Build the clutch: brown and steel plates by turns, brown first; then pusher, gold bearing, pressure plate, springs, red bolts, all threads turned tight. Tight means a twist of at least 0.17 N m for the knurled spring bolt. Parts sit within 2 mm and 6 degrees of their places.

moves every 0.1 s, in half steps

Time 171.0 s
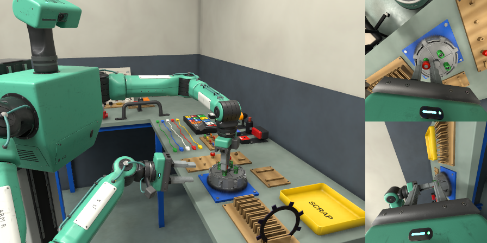C519 R511608448595517527484599496040e417628356 L542620478501600501544499590021e508560565

L498498499501558502500
L498498499501532502500
hold
hold
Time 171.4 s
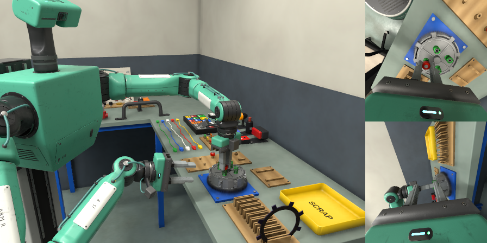C519 R511608448595517527484599496040e416628356 L542620478500600501574499567021e508560564

L498498499500478500510
L498498499500452500500
L498498501499426498500e500500500
L498498501499406498500
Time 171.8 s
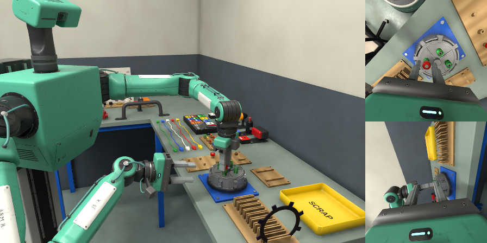C519 R511608448595517527484599496040e416628356 L542620478501600501548499588031e508560564

L498498501500398500500
L498498501500398500500e501504496
L498498501500398500500
L496498501499396498500e500500500
